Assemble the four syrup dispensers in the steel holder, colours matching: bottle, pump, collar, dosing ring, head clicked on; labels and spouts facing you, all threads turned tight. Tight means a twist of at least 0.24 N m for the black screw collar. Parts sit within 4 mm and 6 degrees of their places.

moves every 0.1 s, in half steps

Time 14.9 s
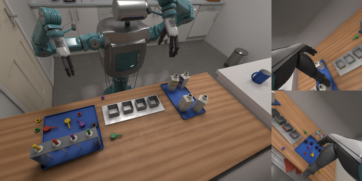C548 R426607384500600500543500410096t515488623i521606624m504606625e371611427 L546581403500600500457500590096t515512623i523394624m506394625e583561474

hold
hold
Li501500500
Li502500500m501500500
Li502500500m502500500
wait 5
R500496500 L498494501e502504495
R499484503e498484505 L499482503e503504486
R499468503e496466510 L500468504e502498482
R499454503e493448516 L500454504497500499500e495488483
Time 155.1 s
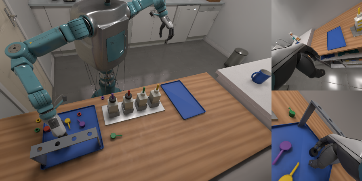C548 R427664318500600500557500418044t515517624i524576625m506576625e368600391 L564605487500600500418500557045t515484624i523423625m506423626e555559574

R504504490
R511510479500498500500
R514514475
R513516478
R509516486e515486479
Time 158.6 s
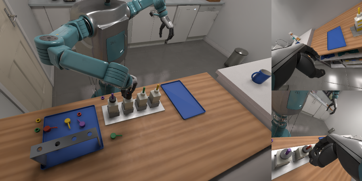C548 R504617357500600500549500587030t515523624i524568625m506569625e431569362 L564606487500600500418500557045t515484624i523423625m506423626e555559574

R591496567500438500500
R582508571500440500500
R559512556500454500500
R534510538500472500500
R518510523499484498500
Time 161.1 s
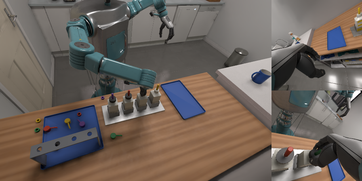C548 R523635374499600500540501592030t515523624i524568625m506569625e452576365 L564606487500600500418500557045t515484624i523423625m506423626e555559574

R499502498499610498500t500510498i500496499m500494498
R500502500500604500500
R500502500500594500500e441458498 Le500500500
R500502500500582500500
R500500500499568498500
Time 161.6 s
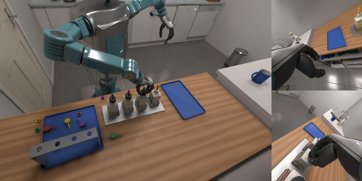C548 R524635374499600499595501530030t515523624i524568625m506569625e434566363 L564606487500600500418500557045t515484624i523423625m506423626e555559574

R500500500500560500500e501436519
R498502501502558499500e511440522
R498502501500558500500e508464514
R498502501500558500500e503498501
R499502498500562500500e501522491
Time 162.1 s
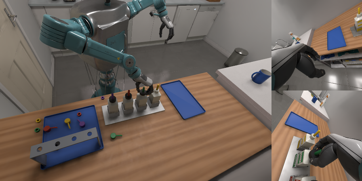C548 R523635374499600500599501483030t515523624i524568625m506569625e435555366 L564606487500600500418500557045t515484624i523423625m506423626e555559574

R501502497500566500500e510538487
R501500497500582500500e528546489
R501500497500600500500e556534499
R500500500500610500500
R500500500500612500500t502510498
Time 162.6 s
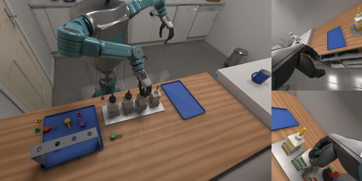C548 R523635374500600501548500412030t515523624i524568625m506569625e446563366 L564606487500600500418500557045t515484624i523423625m506423626e555559574

R500500500498610501500e596496537
R500500500499610503500
R501500502501610502500e587504547
R501500502500610500500
R501500502498610501500
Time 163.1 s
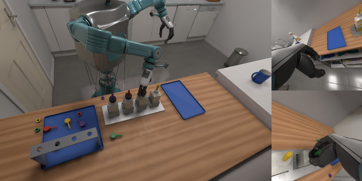C548 R524635374500600500451500413030t516523624i524568625m506569625e468564376 L564606487500600500418500557045t515484624i523423625m506423626e555559574

R499500503498604501500t501508499i499497500m500496499e557516540
R500502500500580500500t500503500i500499500m500499500
R502504499500544500500t500499500i500501500m500501500e523504519
R502506499500482500500t500499500m500501500
R502502499500428500500t500498500i500502500m500502500
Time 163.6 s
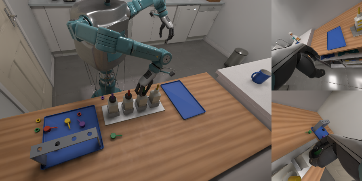C548 R524636374499600500425500433033t516522624i524570625m506570625e477566382 L564606487500600500418500557045t515484624i523423625m506423626e555559574

R499500498500402500500t500498500i500502500m500502500
R499500498500398500500t500497500i500503500m500503500e444468468
R500500500502398499500
R500498500502398499500t500499500i500502500m500502500
R500498500502400499500e423486464
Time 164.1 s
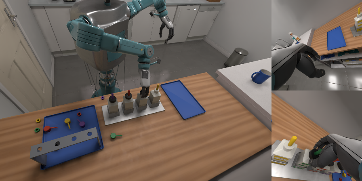C548 R524635374499600500510500401040t516519624i524573625m506574625e461560373 L564606487500600499418500557045t515484624i523423625m506423626e555559574

R498500501502400499500i500501500m500501500
R501500502500400500500e410524458
R500500500500400500500i499501500
R499502498502398499500
R499500498502400499500e427512484
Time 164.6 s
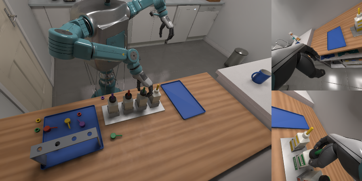C548 R524636374499600500586501450041t516519624i524574625m506574625e439564364 L564605487500600499418500557045t515484624i523423625m506423626e555559574

R499500498502412499500
R499500498502424499500
R501500497502430499500
R501500497500430500500e492538490
R502500499499430498500e498560490
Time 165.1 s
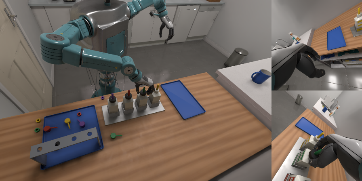C548 R524635374499600500599501516041t516519624i523575625m506574625e431569362 L564606487500600500418500557045t515484624i523423625m506423626e555559574

R500502500500426500500e512572491
R500500500500416500500
R498502501500406500500
R501500502500400500500
R501500502502402499500t500504500i500497500m500496500
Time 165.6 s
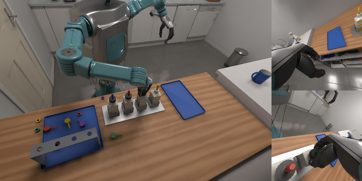C548 R524636374499600500556500583040t516519624i523575625m506574625e441582362 L564605487500600500418500557045t515484624i523423625m506423626e555559574

R503500501502424499500t500505500i500496500m500495500
R501502502500452500500t500505500i500495500m500495500
R500502500498476501500t499504500i500496500m500495500
Rt499499500i500496500m500500499
R500500500i500498500m500501500
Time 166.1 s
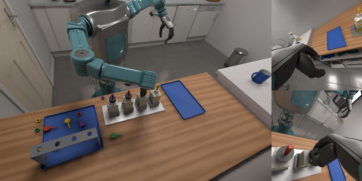C548 R524636374499600501527500596033t516521625i524569625m506570625e453584365 L564605487500600500418500557045t515484624i523423625m506423626e555559574

Rt500505499m500498499
R499500498500510500500t500511498i500498499m500495499
R499502498498546501500t500507499i500499500m500496500
R499502498498582501500t500506499m500497499e416486477
R497500499499600498500t501507499i500497500m500496499
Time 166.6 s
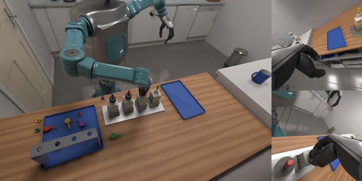C548 R524636374499600500563501577031t515523624i524569626m506570625e444583362 L564606487500600500418500557045t515484624i523423625m506423626e555559574

R500500500499600498500t501508499i499496499m500495499
R502500499500592500500t501509499m500495499e442466495
R500500500500584500500t501510498i499496499m500494498
R500500500499578498500t501512497i499496499
R499502503500576500500
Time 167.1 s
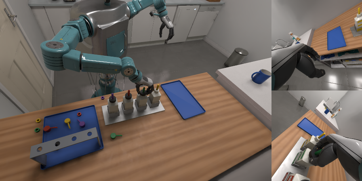C548 R524636374499600499600501509030t516524624i523569625m507569625e430575361 L564605487500600500418500557045t515484624i523423625m506423626e555559574

R500500500500576500500
R502500499500582500500t501510498i500495499
R502500499500590500500
R502500499499596498500
R502500499499600498500
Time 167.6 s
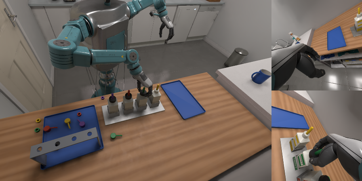C548 R524636374499600500576501435030t516524624i524569625m507569625e437573362 L564605487500600500418500557045t515484624i523423625m506423626e555559574

R500500500500602500500
R500500500500602500500
R500498500498602501500e590498531
R500500500498604501500
R501500502501604502500e583490542
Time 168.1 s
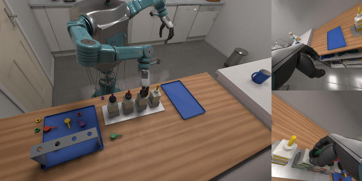C548 R524636374500600500491500400030t516524624i524569625m507569625e459574368 L564605487500600500418500557045t515484624i523423625m506423626e555559574

R501502502501602502500e579462553
R500498500498602501500e572454557
R500498500498602501500i499495499e562476553
R500498500500584500500t501505499i499498499m500497499e546492540
R500500500500560500500t500499500i500501500m500501500e530498527
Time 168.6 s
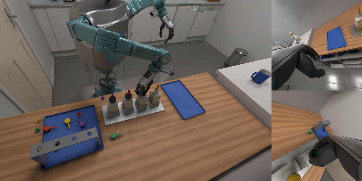C548 R524636374499600501419500441031t516523624i524569625m507570625e476567381 L564605487500600500418500557045t515484624i523423625m506423626e555558574

R500502500500508500500
R502500499500446500500t500499500i500502500m500502500e479474489
R499498498500408500500t500498500i500502500m500502500
R497500499500398500500t500497500i500503500m500503500
R500502500502398499500t500497500i500503500m500503500
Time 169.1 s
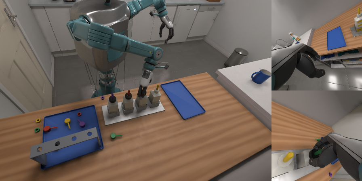C548 R524636374499600500457500410037t516521624i524572625m507573625e470562378 L564605487500600499418500557045t515484624i523423625m506423626e555559574

R500500500502400499500
R500500500502400499500
R500500500502400499500i500501500e418494461
R500500500502400499500
R498500501500398500500t499500500e407524461
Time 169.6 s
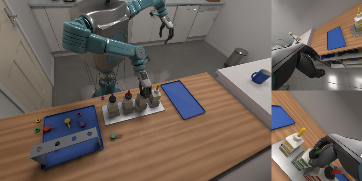C548 R524636374499600501547501412041t516519624i524575625m507575625e450560368 L564606487500600500418500557045t515484624i523423625m506423626e555559574

R498500501500398500500e408544463
R499500498502400499500
R499500498502408499500
R499502498502420499500
R501500497502428499500
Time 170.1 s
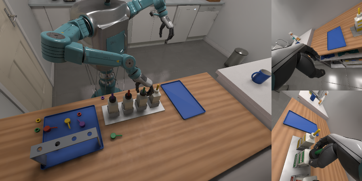C548 R523636374499600500598501479041t515519624i524575625m507575625e432567362 L564605487500600499418500557045t515484624i523423625m506423626e555559574

R502500499502430499500
R502498499500430500500e498538494
R502500499500428500500e508556493
R500502500500420500500e522558496
R500502500500410500500
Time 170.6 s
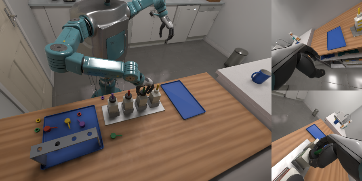C548 R524636374499600500586501552041t515519624i524575625m507575625e433577361 L564605487500600500418500557045t515484624i523423625m506423626e555559574

R500500500500402500500
R501500502502398499500t500501500i500499500m500499500
R501500502502414499500t500505500i500495500m500495500
R501502502500440500500
R498502501498468501500t500505500i500495500m500495500
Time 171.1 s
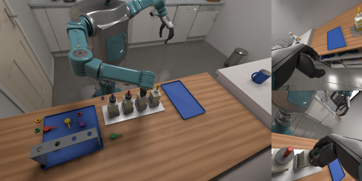C548 R524636374499600501530500595033t515522624i524570625m507571625e451584364 L564606487500600500418500557045t515484624i523423625m506423626e555559574

Rt500499500i500495500m500495500
R500500500500498500500t500499500i500495500m500499500
Rt500505499i499499500m500499499
R501502497500502500500t500511498i499499499m500498499
R499502498498530501500t501512498m500497499e472490489
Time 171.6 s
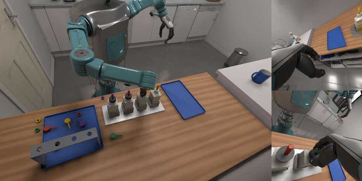C548 R524636374499600501530500595031t515523624i524569625m507570625e453584365 L564606487500600500418500557045t515484624i523423625m506423626e555559574

R499502498498570501500t500508499i500497499
R497500499498596501500t501509498i499495499m499495498
R499500498499602498500t501509498i499494499m499494498e416476484
R500500500499594498500t501511498
R501500502499584498500e456460498
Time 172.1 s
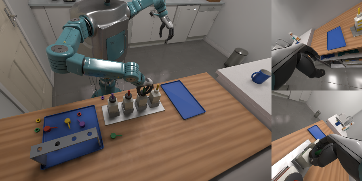C548 R524636374499600499591501542030t515524624i524569625m506569625e434579361 L564606487500600500418500557045t515484624i523423625m506423626e555559574

R501500502502578499500
R500500500502574499500
R500500500500574500500e494498500
R500500500500576500500e501522497
R499500498500588500500
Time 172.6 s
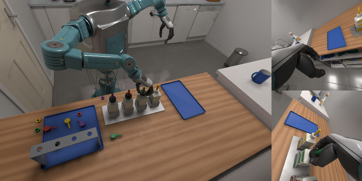C548 R523636374499600501597501474030t515524624i524569625m506569625e430575361 L564606487500600500418500557045t515484624i523423625m506423626e555559574

R501500497500598500500
R502500499497604499500
R502500499497604499500
R502500499500602500500
R502500499500602500500e594488532
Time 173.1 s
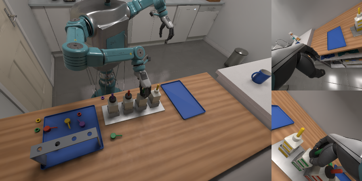C548 R524636374500600501536501407030t515524624i524569625m506569625e448576364 L564605487500600500418500557045t515484624i523423625m506423626e555559574

R501500502498602501500
R501500502499602503500e585484542
R498502501501602502500e579466548
R500498500498602501500e576456556
R500498500498602501500e567468555
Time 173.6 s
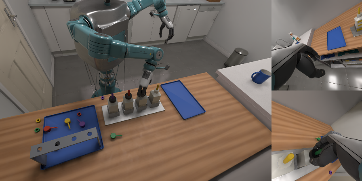C548 R524636374499600500446500416030t515524624i524569625m506569625e470569375 L564605487500600500418500557045t515484624i523423625m506423626e555559574

R500498500498594501500t500507498i500496499m500496499e553482548
R500500500500570500500t500502500i500499500m500499500
R500500500500532500500t500499500i500501500m500501500
R500500500500472500500t500499500i500502500m500502500e490486496
R500500500500422500500t501499500i500503500m500502500
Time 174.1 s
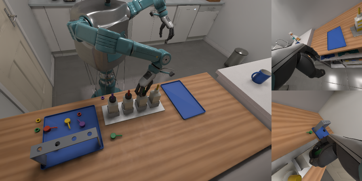C548 R524636374499600500428500431034t515522624i524571625m506571625e476567381 L564605487500600500418500557045t515484624i523423625m506423626e555559574

R500500500500400500500t500498500i500503500m500503500
R499502498502398499500t500496500i500503500m500503500e444472466
R499500498502398499500t500497500
R498498501502398499500i500502500e428478464
R499500503500400500500
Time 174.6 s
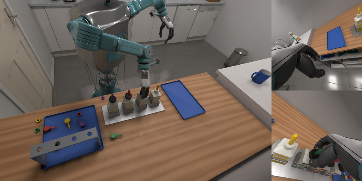C548 R524636374499600500514500401041t515519624i524574625m506574625e461560373 L564606487500600500418500557045t515484624i523423625m506423626e555559574

R501500502502400499500
R500500500502400499500e405528456
R499500498502398499500
R499502498502398499500e418518477
R499502498502404499500
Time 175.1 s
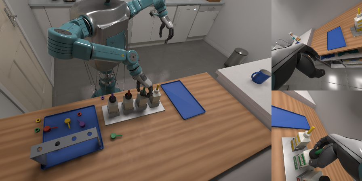C548 R523637374499600500588501453041t515518624i524575625m506574625e438564364 L564606487500600500418500557045t515484624i523423625m506423626e555559574

R501500497502416499500
R499500498500428500500
R500500500500432500500
R502500499500432500500e492538490
R504500499501432497500e498560490
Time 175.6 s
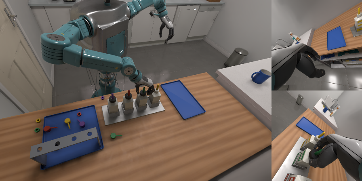C548 R524637374499600500599501517041t515518624i524575625m506574625e432569362 L564606487500600500418500557045t515484624i523423625m506423626e555559574

R499500498502428499500e512570491
R497500499500416500500
R498502501500406500500
R503498501500400500500
R501500502500404500500t500504500i500496500m500496500
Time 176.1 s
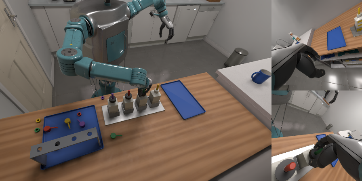C548 R524636374499600500563500578041t515518624i524575625m506574625e442582362 L564605487500600500418500557045t515484624i523423625m506423626e555559574

R501502502500426500500t500506500i500495500m500495500
R501502502500452500500i500495500m500495500
R500502500500476500500t500505500i500495500m501495500
Rt500499500i500495500m501500500
Rt500502499i499499499m500499499
